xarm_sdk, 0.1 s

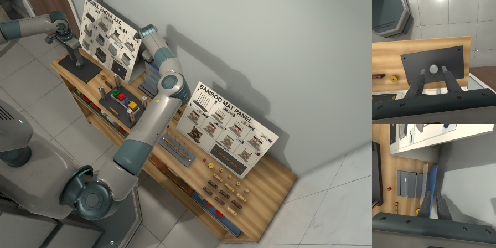R 782 -3 137, 26 -5 -97, 95 -18 26, 17. L 606 437 59, -1 0 -100, 10 100 0, 50. Base. Camera 73 -467 1141, 42 15 -89, 50 -86 9
right.set_servo_cartesian([781.8, -3.0, 136.7, 164.9, -0.1, 79.5])
right.set_gripper_position(111)
left.set_servo_cartesian([606.5, 436.7, 58.6, 180.0, -0.4, 174.5])
left.set_gripper_position(331)
base.move(0.0, 0.0, 0.0)

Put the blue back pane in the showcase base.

right.set_servo_cartesian([783.2, -3.2, 131.8, 165.1, 0.1, 79.8])
left.set_servo_cartesian([606.5, 436.5, 58.5, 179.9, -0.4, 174.5])
base.move(-0.1, 0.0, 0.0)
